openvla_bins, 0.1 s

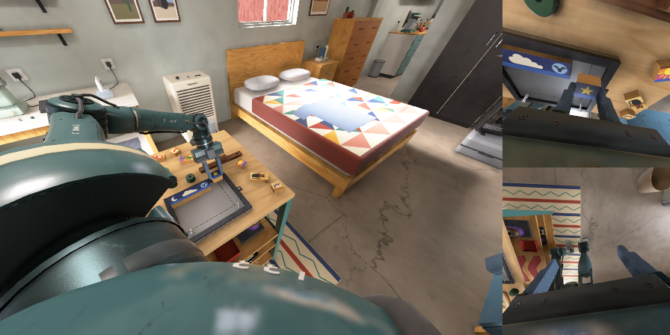R 375 155 194, 0 72 69, 77 44 -46, 110. L -145 25 682, 22 88 42, 81 -41 41, 39. Base. Head 39 44. Camera 565, 0 -72 -69

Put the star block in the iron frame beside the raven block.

128 128 128 128 128 128 255 127 133 133 128 128 128 69 128 128 128 128 128
